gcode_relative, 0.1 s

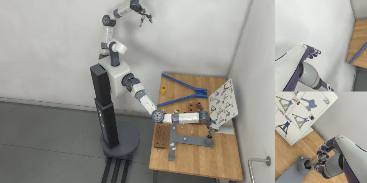R 373 -825 971, 1 2 -100, 87 -50 0, 24, tips 15 27 124, 24 66 125, 6 66 125, -10 43 56, -22 42 51. L 440 87 1468, 0 0 -100, -100 0 0, 96, tips 15 12 123, 21 -106 124, 4 -106 125, -13 -107 122, -28 -104 102. Base. Camera -677 -1368 2425, 41 59 -70, 81 -59 -3

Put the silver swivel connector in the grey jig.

T1 G91 G1 X0.1 Y0.2 Z-3.9 A0.0 B0.0 C0.0 S8.8
